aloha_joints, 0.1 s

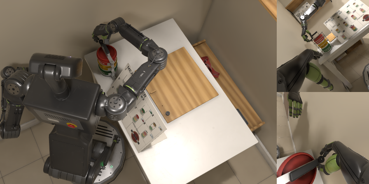R joints 86 26 -95 86 104 -49 -29, 498 9 228, 0 0 -100, 15 99 0, 30, tips 15 24 124, 24 69 125, 6 70 125, -10 40 61, -22 39 55. L joints -34 12 38 132 86 -85 -66, 233 252 144, 21 -31 -93, -55 75 -37, 96, tips 15 12 123, 21 -106 124, 4 -106 125, -13 -107 122, -28 -104 102. Torso joints 473. Base. Camera -356 -372 1650, 39 6 -92, 24 -97 4
[-0.601, 0.211, 0.662, 2.304, 1.497, -1.479, -1.159, 1.00, 0.015, 0.012, 0.123, 0.021, -0.106, 0.124, 0.004, -0.106, 0.125, -0.013, -0.107, 0.122, -0.028, -0.104, 0.102, 1.506, 0.451, -1.660, 1.493, 1.817, -0.857, -0.501, 0.31, 0.015, 0.024, 0.124, 0.024, 0.069, 0.125, 0.006, 0.070, 0.125, -0.010, 0.040, 0.061, -0.022, 0.039, 0.055, 0.473, 0.000, 0.000, 0.000]

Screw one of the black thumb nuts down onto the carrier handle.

[-0.600, 0.214, 0.666, 2.310, 1.500, -1.482, -1.151, 1.00, 0.015, 0.012, 0.123, 0.021, -0.106, 0.124, 0.004, -0.106, 0.125, -0.013, -0.107, 0.122, -0.028, -0.104, 0.102, 1.410, 0.356, -1.488, 1.278, 1.952, -1.158, -0.997, 0.32, 0.015, 0.024, 0.124, 0.024, 0.069, 0.125, 0.006, 0.069, 0.125, -0.010, 0.040, 0.063, -0.021, 0.039, 0.057, 0.470, 0.000, 0.000, 0.000]
